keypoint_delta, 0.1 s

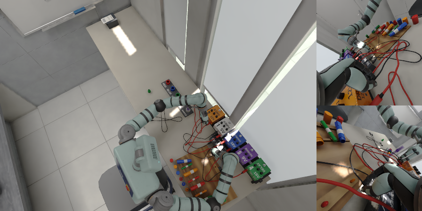R 269 1468 296, 0 100 1, -59 0 81, 6, tips 13 29 105, 18 47 106, 4 49 105. L 205 1394 518, 0 100 0, -42 1 91, 6, tips 13 -29 104, 18 -47 105, 3 -49 105. Base. Camera 1509, -8 90 42, 100 8 0

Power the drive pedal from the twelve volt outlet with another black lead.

R501509501499500505505501496t501513496i499490496m500496498 L503516502504499496499499506t501489496i499507497m500503499 B500500500
